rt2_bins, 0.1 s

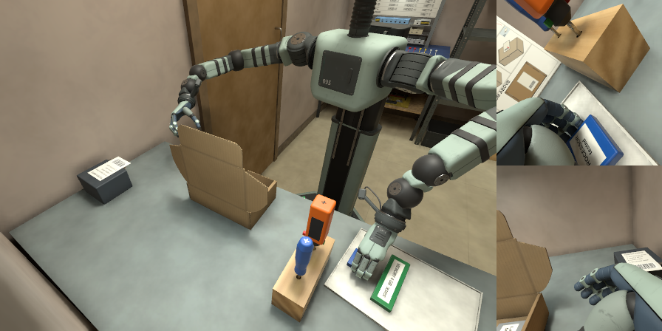R 588 -269 966, 6 86 -50, 100 -7 0, 60, tips 12 3 105, 18 75 106, 4 75 105, -11 76 102. L 493 376 816, 1 -1 -100, -99 -13 -1, 51, tips 12 -5 105, 17 -68 105, 3 -68 105, -11 -68 102. Base. Camera 927 461 1391, -51 -61 -61, -76 65 -2

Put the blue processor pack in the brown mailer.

0 128 128 128 128 128 128 65 128 128 128 128 128 128 128 128 128 128 128 128 128 128 137 128 128 128 141 128 128 128 128 128 128 128 128 128 128 128 128 128 128 128
